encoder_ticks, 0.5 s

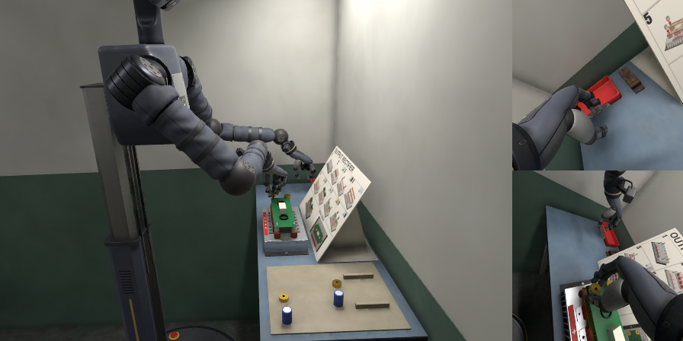R joints 42 2 -85 88 21 -59 38, 389 182 969, -1 1 -100, 62 79 0, 18, tips 15 30 124, 24 62 125, 6 64 125, -10 43 56, -22 42 51. L joints 9 40 -9 77 41 -46 0, 539 448 928, 0 1 -100, -100 -3 0, 29, tips 14 -25 124, 24 -69 125, 6 -69 125, -10 -40 66, -22 -39 60. Torso joints 923. Base. Camera 369 -1039 1475, -3 95 -32, 100 2 -4
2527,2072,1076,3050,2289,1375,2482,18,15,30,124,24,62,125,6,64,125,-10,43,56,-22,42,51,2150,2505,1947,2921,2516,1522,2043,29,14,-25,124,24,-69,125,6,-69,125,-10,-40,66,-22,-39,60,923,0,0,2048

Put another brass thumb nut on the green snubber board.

2518,2069,1072,3029,2281,1395,2478,2,16,40,122,23,57,124,6,59,123,-10,43,56,-22,42,51,2151,2505,1947,2920,2516,1522,2042,29,15,-25,124,24,-69,125,6,-69,125,-10,-41,67,-21,-39,60,923,0,0,2048
